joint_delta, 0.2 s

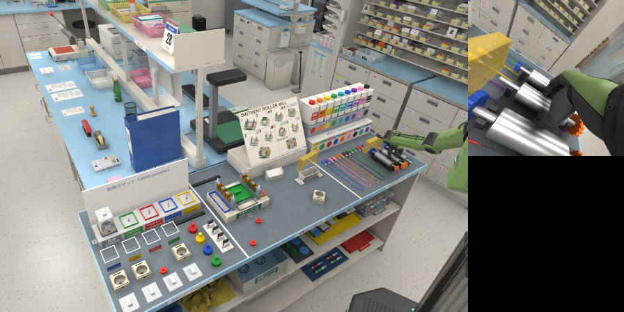R joints 17 43 38 -72 103, 311 -681 35, -5 -8 -100, -53 -84 9, 33, tips 15 24 124, 24 72 125, 6 72 125, -10 40 60. Torso joints 880. Base. Camera 395 1299 1209, 37 -72 -58, -87 -49 5

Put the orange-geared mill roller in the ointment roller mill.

R496502509493501485t504540483i498479494m499481493r500501498 B500500500
